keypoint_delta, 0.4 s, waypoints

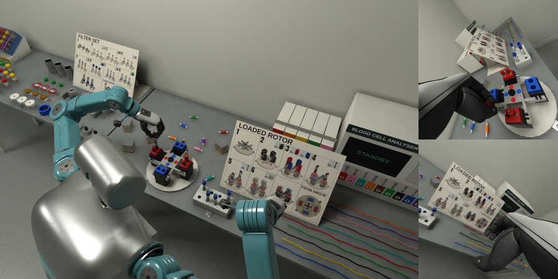R 160 780 401, 0 100 0, 71 0 71, 51, tips 15 14 124, 21 79 125, 4 80 125. L -228 904 854, 2 100 1, -100 2 -6, 7, tips 16 -37 124, 21 -58 125, 4 -59 125. Base. Camera 1092, 0 74 68, 100 0 0

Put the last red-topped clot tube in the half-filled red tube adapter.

R500500500503500503497500497t500500500i500500500m500500500 L500511500507500500493500499t500487496i500509496m500506497 B500500500
